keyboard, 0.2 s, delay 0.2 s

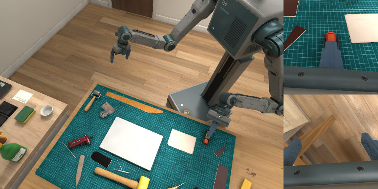R -155 862 832, -25 97 -7, 81 25 54, 110. L 367 879 301, -43 53 -73, -86 0 51, 0. Camera 923, 0 85 53, 100 0 0

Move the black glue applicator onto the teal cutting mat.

R> w1 L> d1 w1 z40
